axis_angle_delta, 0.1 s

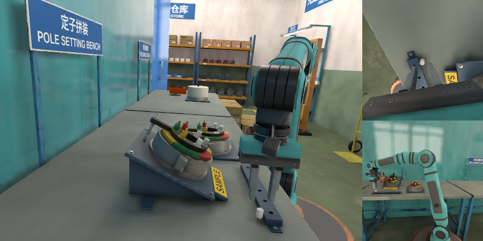R 137 702 62, 0 0 -100, 97 26 0, 28. Base. Camera 139 1194 321, 35 -91 -23, -93 -37 6

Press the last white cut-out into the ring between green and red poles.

position: -0.2 0.2 -0.2; rotation: 0.72 0.69 0.13 0.3
base: 0.0 0.0 0.0
